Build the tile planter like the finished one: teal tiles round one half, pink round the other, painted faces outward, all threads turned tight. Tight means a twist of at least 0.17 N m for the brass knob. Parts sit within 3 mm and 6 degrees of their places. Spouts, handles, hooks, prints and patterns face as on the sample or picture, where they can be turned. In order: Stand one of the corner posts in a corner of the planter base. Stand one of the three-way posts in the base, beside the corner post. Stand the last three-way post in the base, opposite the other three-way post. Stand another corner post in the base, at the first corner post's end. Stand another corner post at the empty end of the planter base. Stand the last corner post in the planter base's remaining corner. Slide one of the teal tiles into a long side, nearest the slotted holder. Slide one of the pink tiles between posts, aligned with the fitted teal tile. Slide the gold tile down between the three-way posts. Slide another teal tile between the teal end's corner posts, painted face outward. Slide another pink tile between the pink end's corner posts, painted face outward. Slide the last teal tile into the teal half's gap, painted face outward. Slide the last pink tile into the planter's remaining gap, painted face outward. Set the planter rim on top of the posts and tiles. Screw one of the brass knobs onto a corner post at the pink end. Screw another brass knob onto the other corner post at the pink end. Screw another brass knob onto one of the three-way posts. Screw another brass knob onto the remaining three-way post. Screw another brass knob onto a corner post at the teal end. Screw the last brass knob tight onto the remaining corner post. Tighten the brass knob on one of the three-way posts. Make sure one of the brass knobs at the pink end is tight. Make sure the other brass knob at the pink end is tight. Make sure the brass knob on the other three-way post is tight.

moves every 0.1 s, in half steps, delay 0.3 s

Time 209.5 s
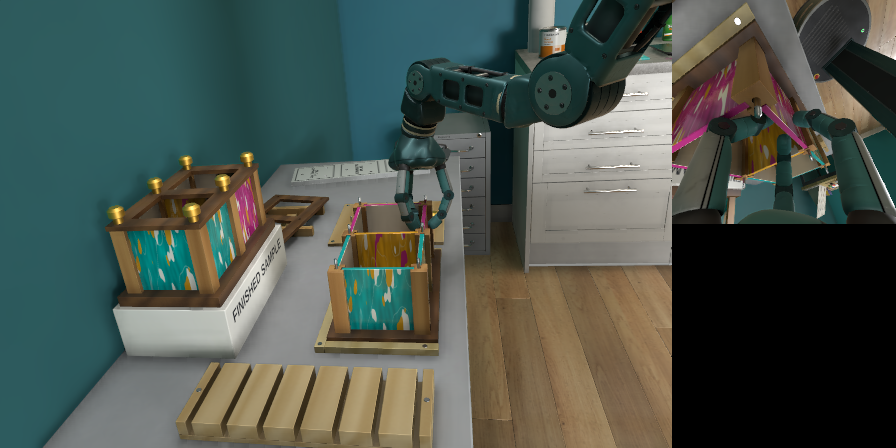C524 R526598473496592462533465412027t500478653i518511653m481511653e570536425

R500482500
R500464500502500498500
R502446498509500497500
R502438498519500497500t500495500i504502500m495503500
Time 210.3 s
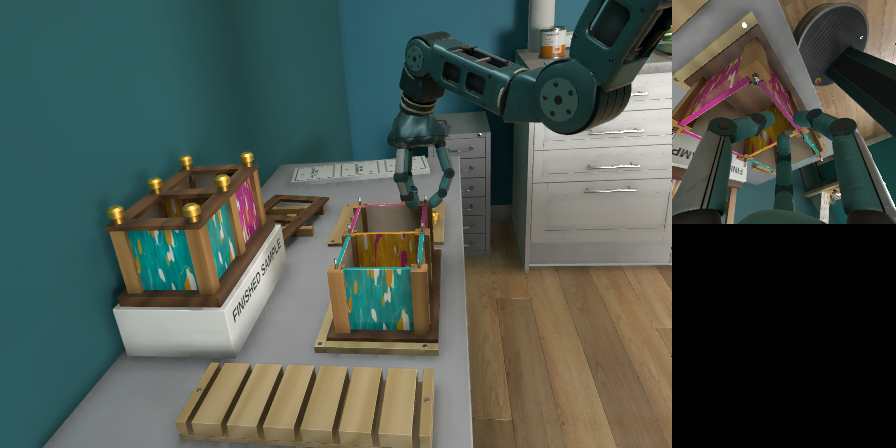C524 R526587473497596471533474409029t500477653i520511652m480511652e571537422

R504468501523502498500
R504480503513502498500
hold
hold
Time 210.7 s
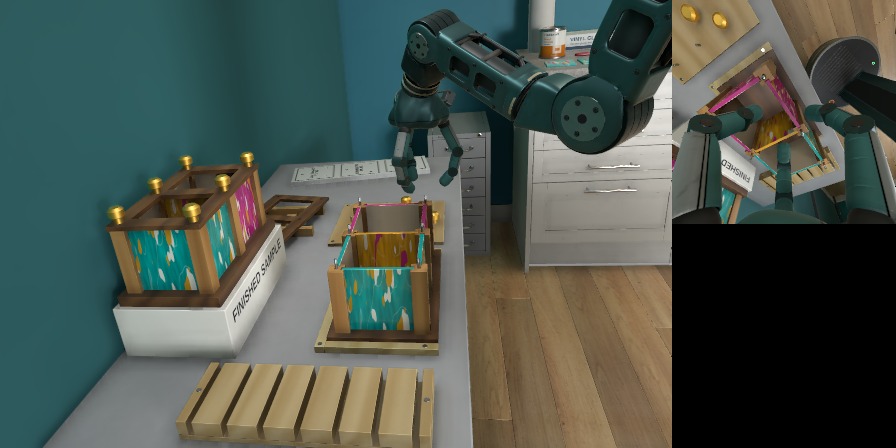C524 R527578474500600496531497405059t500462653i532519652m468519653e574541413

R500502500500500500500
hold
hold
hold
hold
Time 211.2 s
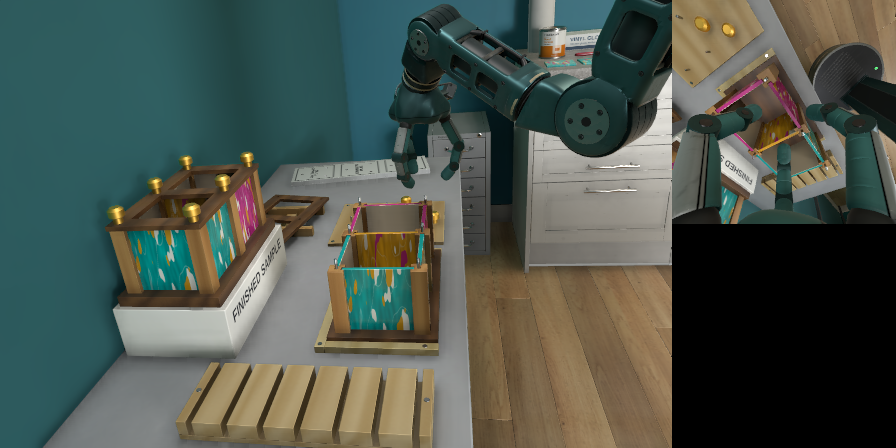C524 R528576475500600500530500405060t500462653i533519652m467519653e574542412

hold
R500502500
hold
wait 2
B502500497
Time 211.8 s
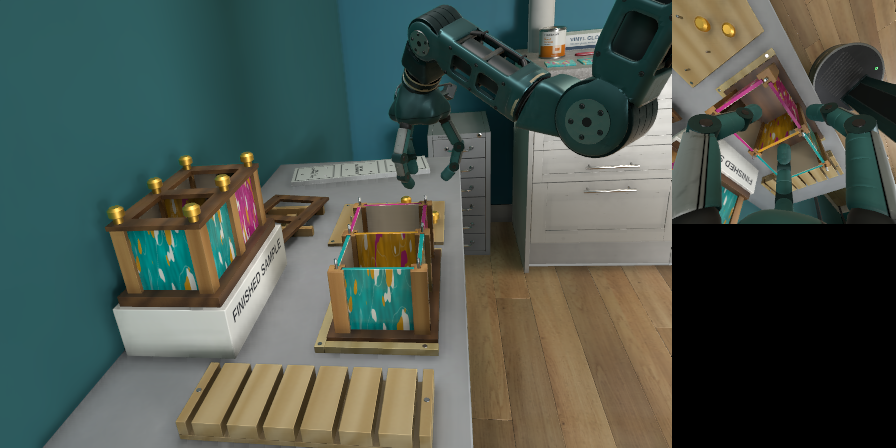C524 R528577475500600500530500405060t500462653i533519652m467519653e574542411

B509500488
B520500473
R501502506 B531499458
R502504511 B541498445
B548497435
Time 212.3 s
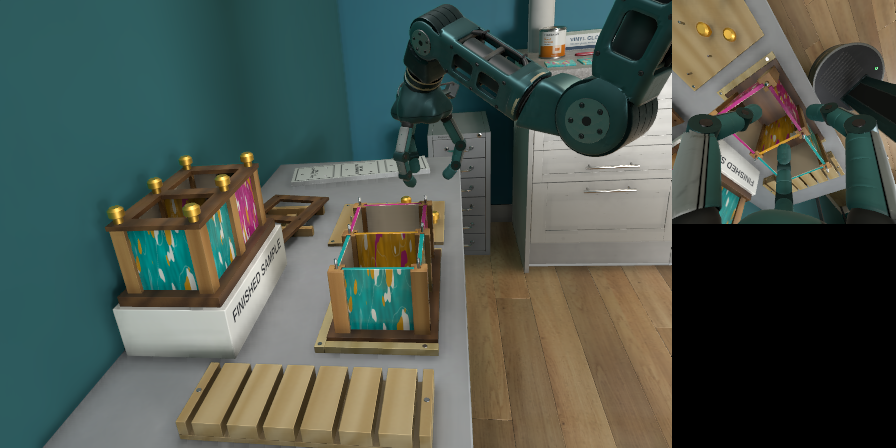C524 R529576477500600500528500404060t500462653i533519652m467519653e574542413

R503502507 B553497429
B556496425
B557496424
B555496426
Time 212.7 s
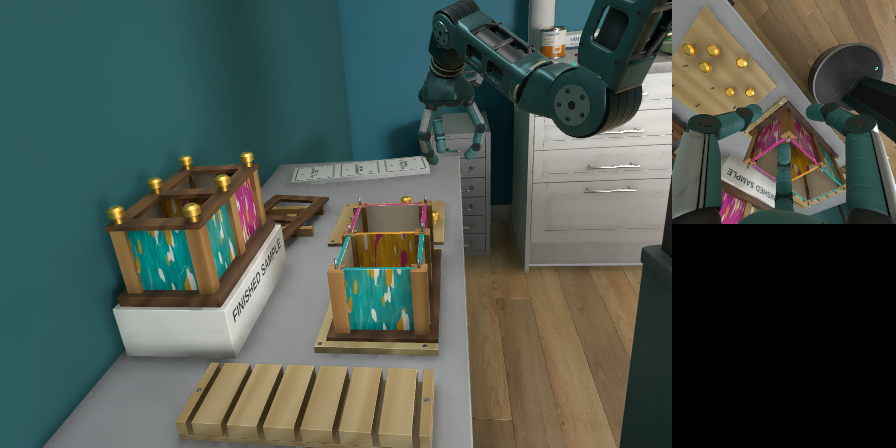C524 R546577505500600500512500401060t500462653i533519652m467519653e579542431

B550497433
B544497442
B535498454
B525499468
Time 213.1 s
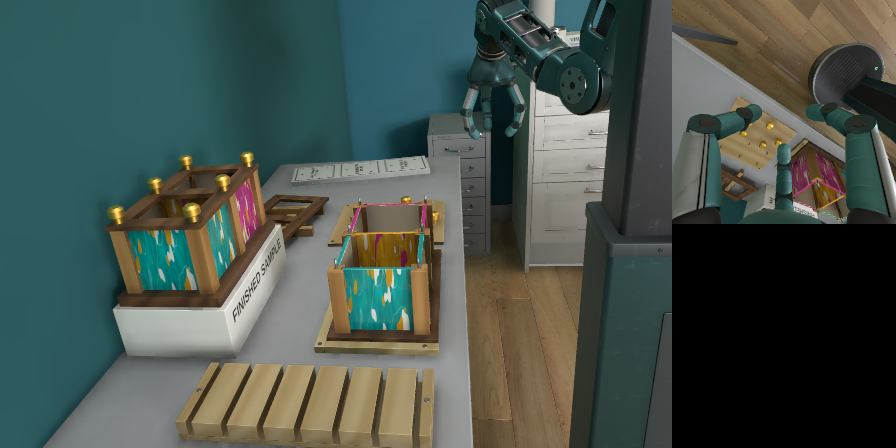C524 R575577536500600500490500400060t500462653i533519652m467519653e591542457

B513499483
R493496493 B505499497
B504499508
B507499517
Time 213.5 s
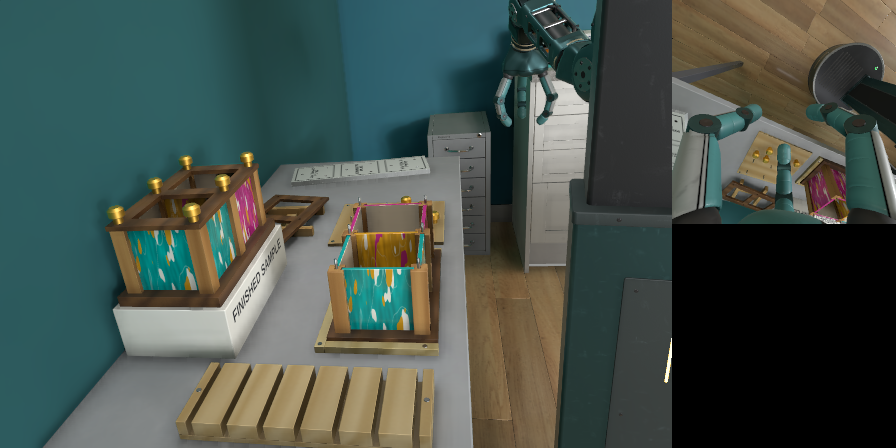C524 R595577551500600499478499402060t500462653i533519652m467519653e602542472

B512500526
B517500536
B522500545
R499502504 B526501553
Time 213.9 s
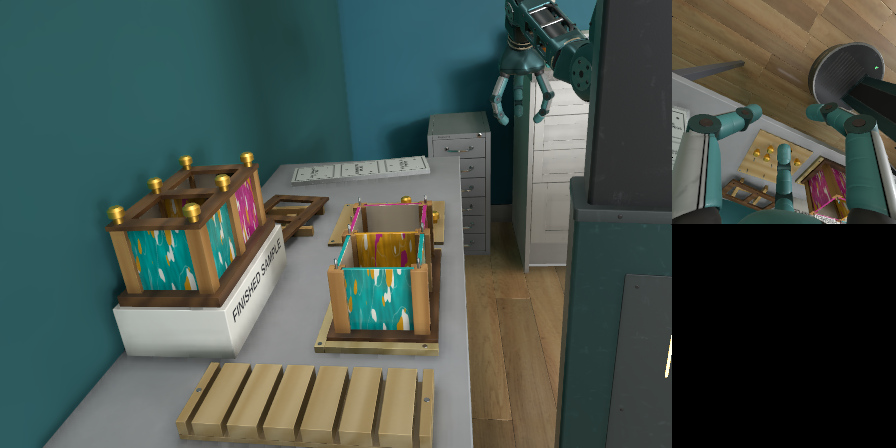C524 R591576552500600500480500402060t500462653i533519652m467519653e602542474

B529501562
R496500499 B532502569
B534502574
B537503580
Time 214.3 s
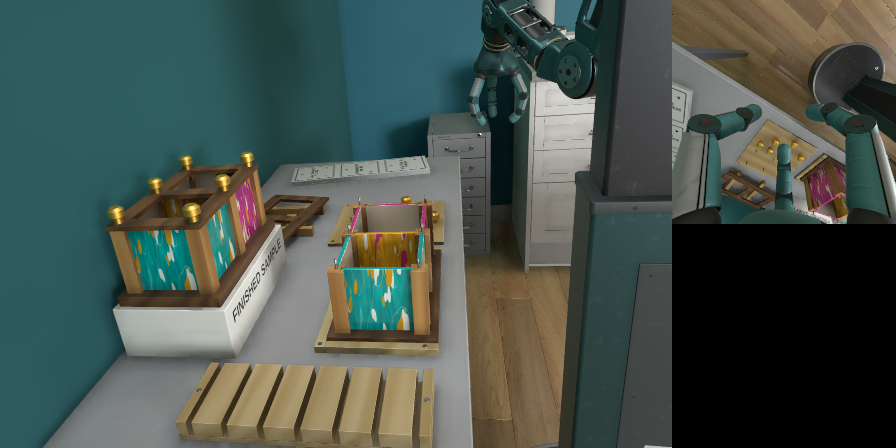C524 R578577559500600500493500400060t500462653i533519652m467519653e599542482

B539503583
R498500500 B541503587
B542504588
B542504589
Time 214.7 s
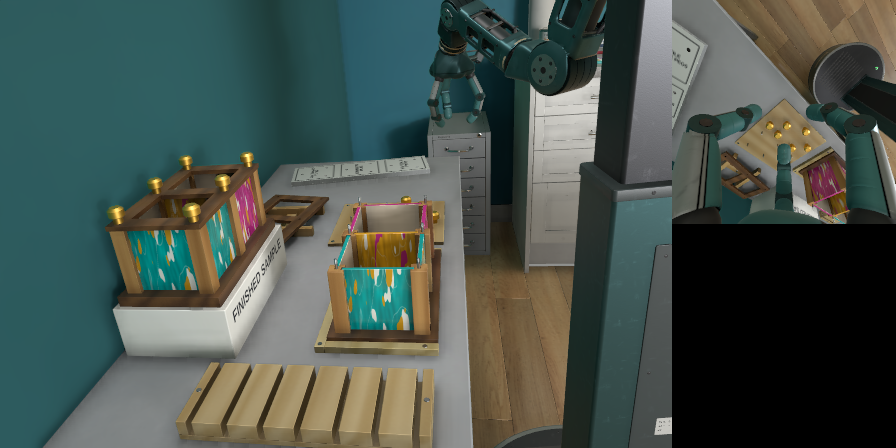C524 R555577565500600500514500401060t500462653i533519652m467519653e592542494

R498500500500498500500 B543504588
B542504586
B541504585
B540504581
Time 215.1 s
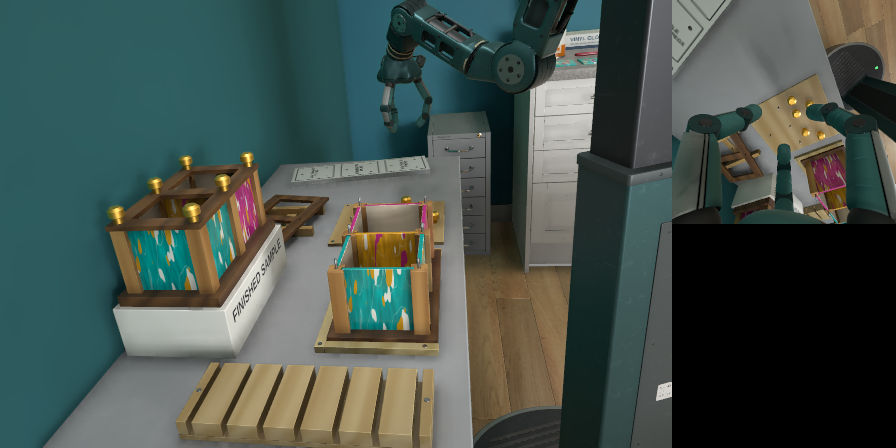C524 R526577566500600500538500407060t500462653i533519652m467519653e579542506

R500500498 B538503577
B536503572
B533503566
B530503560
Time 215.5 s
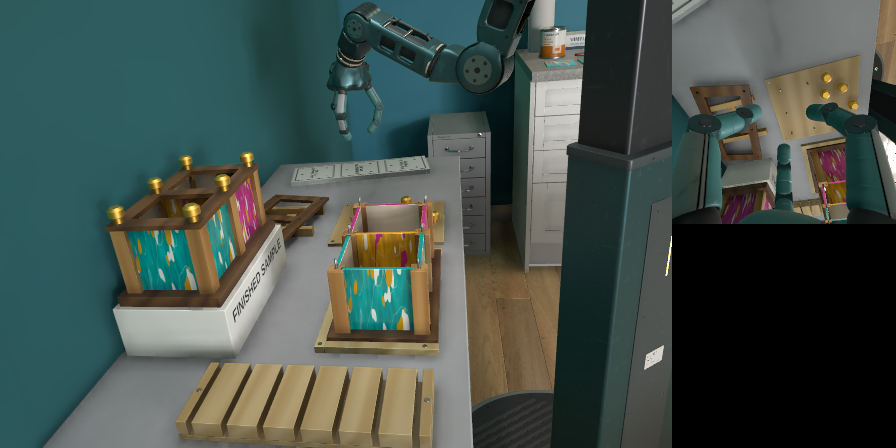C524 R498577560500600500560500420060t500462653i533519652m467519653e564542515

B526502551
B523502544
R502498500 B519502537
B514501529
